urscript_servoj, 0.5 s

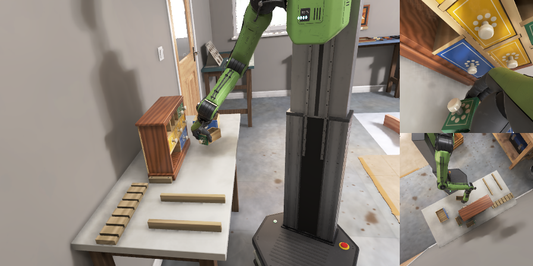R joints -22 32 93 -96 92, 173 -445 88, -40 9 -91, -9 -99 -6, 46, tips 15 16 124, 20 77 125, 4 77 125, -13 77 122. Torso joints 913. Base. Camera 1100 251 663, -72 -56 -42, -57 81 -11
servoj([-0.3866, 0.5574, 1.6197, -1.6793, 1.6040])
rq_move(133)
set_thumb([0.015, 0.016, 0.124])
set_index([0.020, 0.077, 0.125])
set_middle([0.004, 0.077, 0.125])
set_ring([-0.013, 0.077, 0.122])
set_torso([0.913])
set_base([0.000, 0.000, 0.0000])

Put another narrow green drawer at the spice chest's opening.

servoj([-0.5771, 0.6356, 1.8994, -1.4660, 1.3138])
rq_move(172)
set_thumb([0.016, 0.051, 0.114])
set_index([0.020, 0.056, 0.120])
set_middle([0.004, 0.065, 0.122])
set_ring([-0.012, 0.072, 0.121])
set_base([0.000, 0.000, -0.0001])
